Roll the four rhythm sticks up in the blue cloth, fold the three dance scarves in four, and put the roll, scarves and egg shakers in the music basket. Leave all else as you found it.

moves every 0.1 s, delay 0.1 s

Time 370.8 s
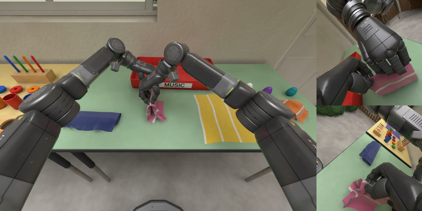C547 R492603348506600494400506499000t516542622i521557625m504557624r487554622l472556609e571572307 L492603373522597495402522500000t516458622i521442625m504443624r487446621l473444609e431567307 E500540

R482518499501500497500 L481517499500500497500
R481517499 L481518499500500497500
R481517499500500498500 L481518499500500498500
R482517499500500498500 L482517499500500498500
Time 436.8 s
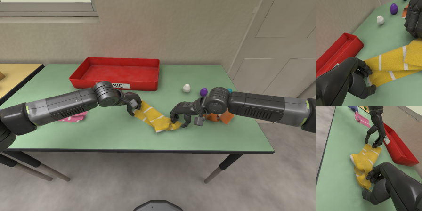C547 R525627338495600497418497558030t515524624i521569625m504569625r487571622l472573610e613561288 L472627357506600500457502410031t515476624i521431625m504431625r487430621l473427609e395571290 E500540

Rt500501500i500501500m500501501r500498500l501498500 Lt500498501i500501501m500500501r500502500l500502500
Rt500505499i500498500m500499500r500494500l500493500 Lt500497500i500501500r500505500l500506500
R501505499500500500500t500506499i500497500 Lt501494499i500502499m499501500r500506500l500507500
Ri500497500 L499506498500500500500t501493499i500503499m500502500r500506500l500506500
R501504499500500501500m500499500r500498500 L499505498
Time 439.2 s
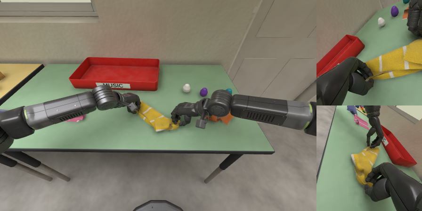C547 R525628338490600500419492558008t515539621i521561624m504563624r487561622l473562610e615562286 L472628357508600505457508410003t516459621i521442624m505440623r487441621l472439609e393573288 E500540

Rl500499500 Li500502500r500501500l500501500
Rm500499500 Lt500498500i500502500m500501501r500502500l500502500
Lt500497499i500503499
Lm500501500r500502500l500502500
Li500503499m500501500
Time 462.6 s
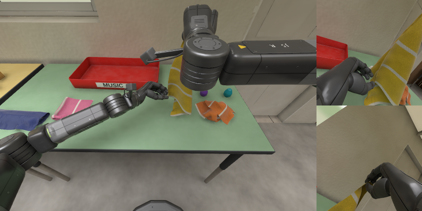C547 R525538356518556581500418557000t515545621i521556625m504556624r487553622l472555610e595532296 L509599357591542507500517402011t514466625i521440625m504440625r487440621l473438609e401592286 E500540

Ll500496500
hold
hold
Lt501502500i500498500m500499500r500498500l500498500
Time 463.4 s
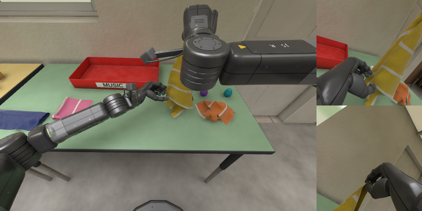C547 R525538356518556581500418557000t515545621i521556625m504556624r487553622l472555610e595532296 L509599357591542507500517402030t515476624i521431625m504430626r487430621l473428609e401592286 E500540

Lt500501500
Lt500502500i500498500m500499500r500498500l500499500
Lt500506500i500495500m500495500r500495500l500495500
Li500495500
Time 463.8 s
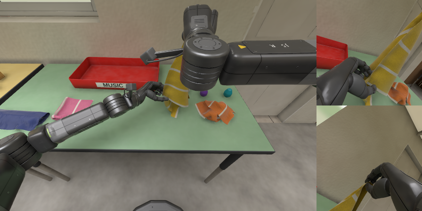C547 R525538356518556581500418557000t515545621i521556625m504556624r487553622l472555610e595532296 L509599357591542507500517402032t515477624i521429625m504430626r487429621l473427609e401592286 E500540

hold
hold
hold
Lt500502500i500498500m500498500r500498500l500498500
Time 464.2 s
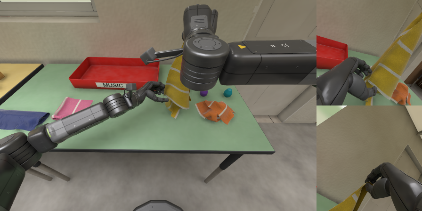C547 R525538356518556581500418557000t515545621i521556625m504556624r487553622l472555610e595532296 L509599357591542507500517402041t515481624i521425625m504425626r487425621l473423609e401592286 E500540

Lt500504500i500496500m500496500r500495500l500496500
Li500496500l500496500
hold
hold
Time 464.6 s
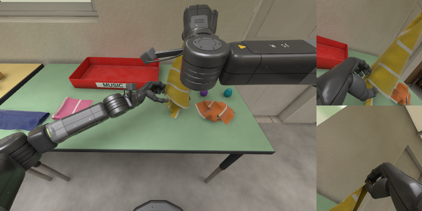C547 R525538356518556581500418557000t515545621i521556625m504556624r487553622l472555610e595532296 L509599357591542507500517402049t515485624i521421625m504421626r487420621l472419609e401592286 E500540

hold
hold
hold
hold
hold
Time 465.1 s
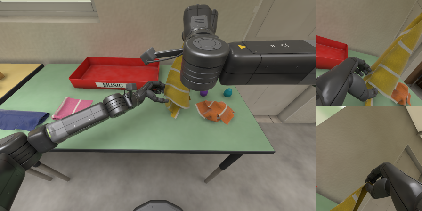C547 R525538356518556581500418557000t515545621i521556625m504556624r487553622l472555610e595532296 L509599357591542507500517402049t515485624i521421625m504421626r487420621l472419609e401592286 E500540

hold
hold
hold
hold
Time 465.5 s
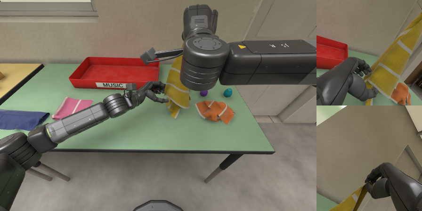C547 R525538356518556581500418557000t515545621i521556625m504556624r487553622l472555610e595532296 L509599357591542507500517402049t515485624i521421625m504421626r487420621l472419609e401592286 E500540

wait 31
L500499499t500497500i500502500m500502500r500502500l500501500
Lt500496500i500501500r500507500l500506500
L501498500t500492499i500503500m500503499
Lt500496500i500504500m500505500r500503500l500503500
L501499500t500496500i500505500m500505500r500505500l500505500
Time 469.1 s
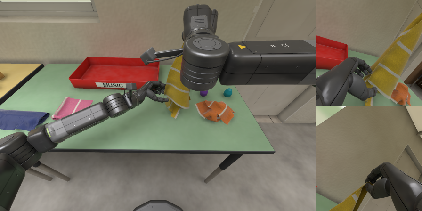C547 R525538356518556581500418557000t515545621i521556625m504556624r487553622l472555610e595532296 L509599357591541507500518402044t515481624i521422625m504423625r487425621l472423609e401592286 E500540

L501499499t500495500i500507500m500507500
L502499499t500497500i500505500r500505500l500505500
L503499499t500495500i500506500m500507500r500505500l500505500
L504499500t500492500i500505500r500505500l500505500
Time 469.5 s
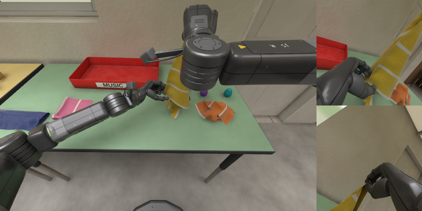C547 R525538356518556581500418557000t515545621i521556625m504556624r487553622l472555610e595532296 L510598357591541507500518402031t515476624i521430625m504430625r487430621l472428609e401591286 E500540

L505500501t500497500i500505500m500505500r500505500l500505500
Lt500497500i500505500m500505500r500505500l500505500
Lt500501500i499500500m500501500r500504500l500505500
L500500499t500496499i500502499m500501499r500505500l500505500
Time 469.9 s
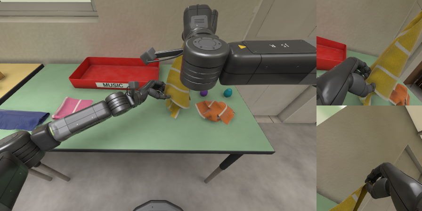C547 R525538356518556581500418557000t515545621i521556625m504556624r487553622l472555610e595532296 L511598358591541507500517402020t515471624i521435625m504436625r487436621l472434609e403592287 E500540

Lt500499500i500502500m500502500r500502500l500502500
Lt500497500i500504500m500505500r500503500l500502500
Lt500498501
Lt500497500i500504500
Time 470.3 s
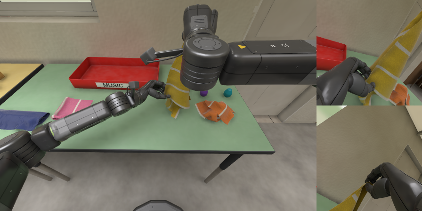C547 R525538356518556581500418557000t515545621i521556625m504556624r487553622l472555610e595532296 L511598358591542507500517402016t515469624i521438625m504439625r487440621l472438609e403592287 E500540

L500500500t500496500
Lt500496499m500502500r500505500l500505500
Lt500493498i500503499m500503499l500506500
Lt500493498i500504499m500503499r500505500
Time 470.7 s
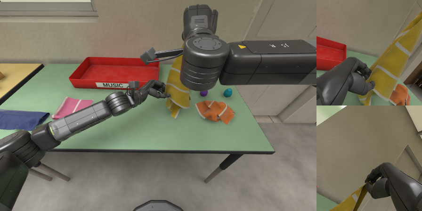C547 R525538356518556581500418557000t515545621i521556625m504556624r487553622l472555610e595532296 L511598358591542507500518402008t516465624i521442625m504442625r487442621l472440609e403592287 E500540

Ll501503500
hold
Lm500502500r500501500
Lt500498500i500501500r500501500l500501500
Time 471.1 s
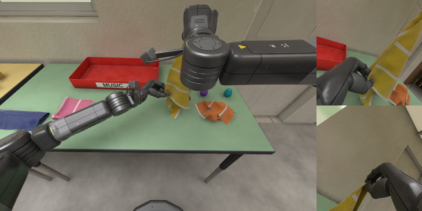C547 R525538356518556581500418557000t515545621i521556625m504556624r487553622l472555610e595532296 L511598358591542507500518402000t516459622i521445624m504445624r487447621l473446609e403592287 E500540

hold
Li500502500m500501500r500502500l500501500
Lt500497499i500503499m500502500l500502500
hold
Lt501493497i500505498m500503499r500501500
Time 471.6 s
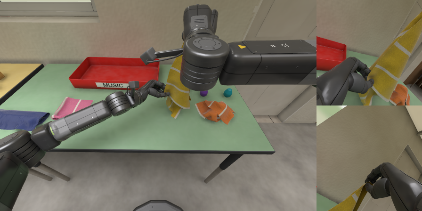C547 R525538356518556581500418557000t515545621i521556625m504556624r487553622l472555610e595532296 L511598358591541507500517402000t516459623i521445625m504447625r487449622l472447610e403592287 E500540

Lt501491497i499506498
hold
Lm500502499
Lt501491497r500501500l500501500
Li500507498m500503499
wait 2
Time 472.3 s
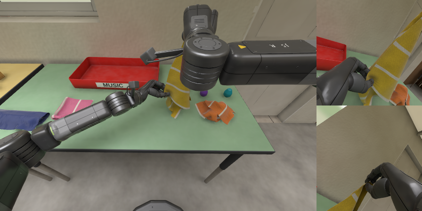C547 R525538356518556581500418557000t515545621i521556625m504556624r487553622l472555610e595532296 L511598358591541507500517402000t515458623i521446625m504449625r487451622l472449609e403592287 E500540

Lt501490497r500501500
Lt501490496
Lm500503499l500501500
Lt501490496i499507497
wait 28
R501502499500499500500 L494499499501500502500
R501503500500499501500 L487497500502499505500
